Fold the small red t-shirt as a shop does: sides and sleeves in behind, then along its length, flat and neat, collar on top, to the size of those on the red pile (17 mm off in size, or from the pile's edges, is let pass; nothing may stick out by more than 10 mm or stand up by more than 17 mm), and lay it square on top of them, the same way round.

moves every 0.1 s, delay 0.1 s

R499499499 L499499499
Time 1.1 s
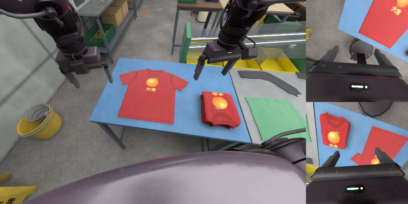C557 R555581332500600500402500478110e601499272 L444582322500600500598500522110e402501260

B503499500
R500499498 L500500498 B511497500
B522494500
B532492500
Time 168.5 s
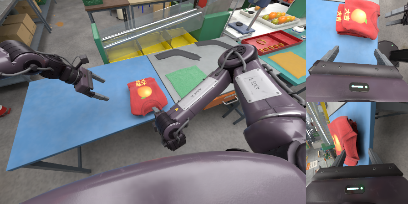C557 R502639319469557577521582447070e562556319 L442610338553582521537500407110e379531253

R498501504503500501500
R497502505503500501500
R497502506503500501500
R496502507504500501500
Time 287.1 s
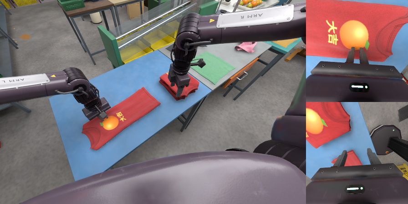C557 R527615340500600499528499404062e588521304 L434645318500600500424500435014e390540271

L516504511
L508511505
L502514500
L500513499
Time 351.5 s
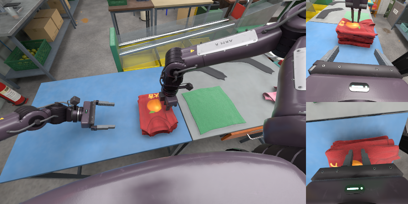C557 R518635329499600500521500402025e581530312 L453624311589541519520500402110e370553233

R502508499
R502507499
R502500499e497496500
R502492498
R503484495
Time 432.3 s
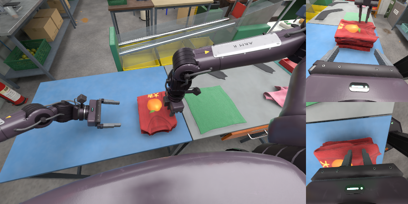C557 R521628317498600499520500402030e590531307 L460623312589541519521500402110e370557234

R503487502
R505487504
R506488505500500501500
R507490507
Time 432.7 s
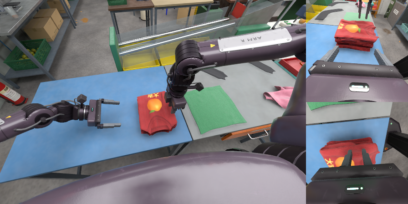C557 R523623319497600499520500402030e593530305 L460623312589541519521500402110e370557235

R509493508500500501500
R510494510500500501500
R511495511
R511496511e505497496
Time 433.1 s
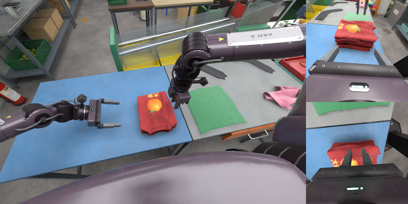C557 R527620324496600499521500402030e597529302 L460623312589541519521500402110e370557235

R511497511500500501500
R510498512
R510499510
R506499506
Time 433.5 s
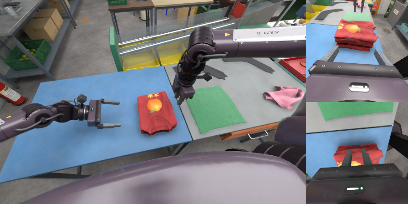C557 R531619329495600499521500402030e599529300 L460623312589541519521500402110e370557235

R502499501500500500500
hold
hold
R501505500500500500494
R502511501500500499500
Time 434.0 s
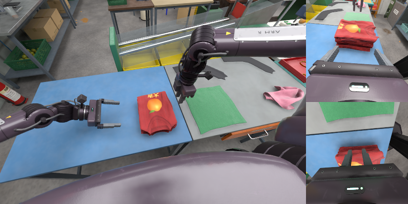C557 R532620330495600499521500402030e599530300 L460623312589541519521500402110e370557235

R502514501
R501515501501500499500
R500515501501500499500
R500514500500500499500
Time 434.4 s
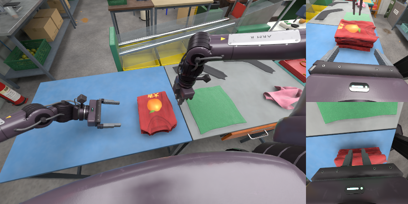C557 R532626331497600499521500402024e598532302 L460623312589541519521500402110e370557234

R500514500500500498500
R499513500
R498510500501500499500e491500506
R498508500501500499500
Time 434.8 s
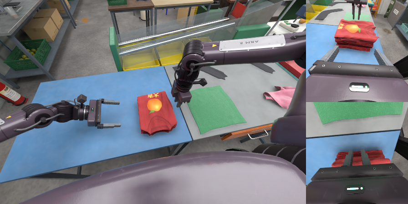C557 R532632331499600499521499402024e595534305 L460623312589541519521500402110e370557234

R498507500501500499500
R498506499500500498500
R497504499
R497502499
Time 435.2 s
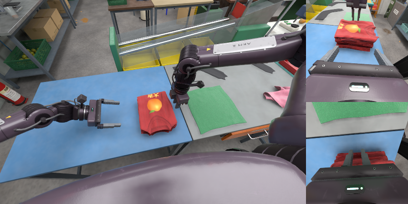C557 R530636331501600500521499402024e591534307 L460623312589541519521500402110e370557234

R496500499501500500500
R495499498
R495499498
R496499498
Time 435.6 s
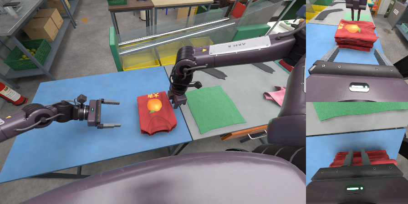C557 R528636331502600501521500402024e590534308 L460623312589541519521500402110e370557234

R496498498
R495497498
R495498498
R495499498
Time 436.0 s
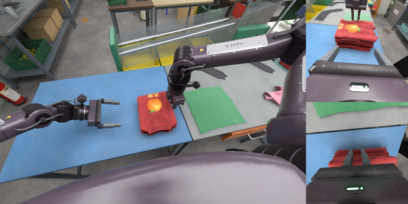C557 R526635331502600500521500402024e588534309 L460623312589541519521500402110e370557234

R495499498
R496500498
R497500498
R497499499
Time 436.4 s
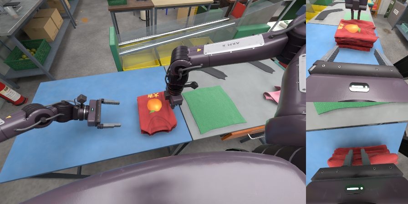C557 R524635330502600500521500402024e586534310 L460623312589541519521500402110e370557234

R499499499
hold
R503500499
R504500500
